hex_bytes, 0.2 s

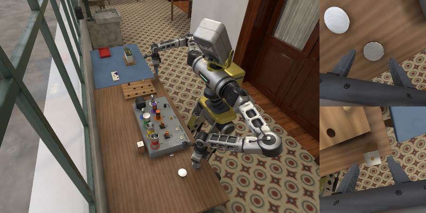R -50 911 1431, 0 100 0, -20 0 98, 59. L 197 971 571, 0 100 0, 52 0 86, 70. Base. Camera 1020, -1 69 73, 100 2 0

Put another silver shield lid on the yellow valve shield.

80080080080080080075980780781C8008008005D5800800800
